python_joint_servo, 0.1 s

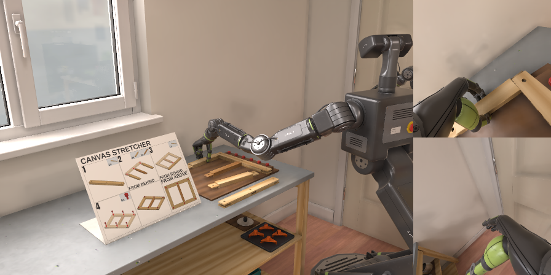R joints 10 61 32 124 78 -89 81, 419 -353 288, 35 71 -61, 80 -57 -21, 96, tips 15 -12 123, 21 106 124, 4 106 125, -13 107 122, -28 104 102. L joints 49 39 -16 52 33 -63 6, 628 511 25, 0 1 -100, -95 -32 0, 30, tips 16 -23 124, 23 -68 125, 6 -68 125, -10 -43 56, -22 -42 51. Torso joints 295. Base. Camera -1043 1278 712, 86 -41 -30, -43 -90 -2
right.servo_j([0.180, 1.063, 0.562, 2.166, 1.358, -1.548, 1.412])
right.gripper.move(0.096)
right.move_thumb(0.015, -0.012, 0.123)
right.move_index(0.021, 0.106, 0.124)
right.move_middle(0.004, 0.106, 0.125)
right.move_ring(-0.013, 0.107, 0.122)
right.move_little(-0.028, 0.104, 0.102)
left.servo_j([0.862, 0.680, -0.278, 0.912, 0.582, -1.108, 0.112])
left.gripper.move(0.030)
left.move_thumb(0.016, -0.023, 0.124)
left.move_index(0.023, -0.068, 0.125)
left.move_middle(0.006, -0.068, 0.125)
left.move_ring(-0.010, -0.043, 0.056)
left.move_little(-0.022, -0.042, 0.051)
torso.move(0.295)
base.move(0.000, 0.000, 0.000)

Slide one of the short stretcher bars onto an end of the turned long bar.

left.servo_j([0.866, 0.682, -0.277, 0.901, 0.610, -1.102, 0.064])
left.gripper.move(0.015)
left.move_thumb(0.017, -0.052, 0.115)
left.move_index(0.022, -0.052, 0.121)
left.move_middle(0.006, -0.056, 0.120)
left.move_ring(-0.010, -0.043, 0.055)
left.move_little(-0.021, -0.042, 0.051)
